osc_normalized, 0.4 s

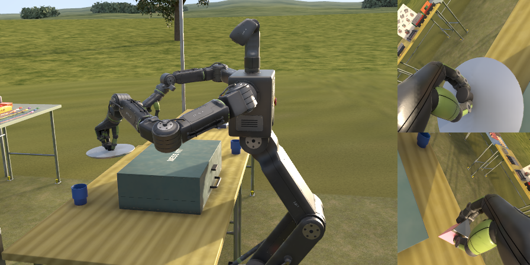R 549 -218 237, 1 0 -100, 77 64 0, 22, tips 15 27 124, 25 64 126, 6 65 125, -11 43 56, -22 42 51. L 574 206 219, 1 0 -100, -88 48 0, 16, tips 14 -33 123, 23 -64 125, 7 -64 124, -10 -43 56, -22 -42 51. Base. Camera -135 1668 668, 22 -94 -24, -97 -22 -2

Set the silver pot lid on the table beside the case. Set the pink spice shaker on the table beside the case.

[-0.508, -0.227, -0.102, 0.006, 0.006, -0.125, 0.85, 0.000, 0.000, 0.000, 0.000, 0.000, 0.000, 0.000, 0.000, 0.000, 0.000, 0.000, 0.000, 0.000, 0.000, 0.000, -0.363, 0.453, 0.002, -0.007, -0.001, -0.342, 0.97, 0.000, 0.000, 0.000, 0.000, 0.000, 0.000, 0.000, 0.000, 0.000, 0.000, 0.000, 0.000, 0.000, 0.000, 0.000, 0.000, 0.000, 0.000]
